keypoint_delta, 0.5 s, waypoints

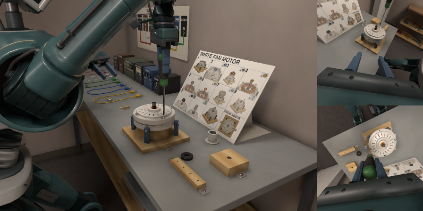R 14 162 738, 0 100 0, -34 0 94, 29. L -207 242 978, 65 55 -52, -62 -1 -78, 48. Base. Camera 436, 0 36 93, 100 0 0

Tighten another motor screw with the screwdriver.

R502501499505500547496500457 L500499500 B500500500
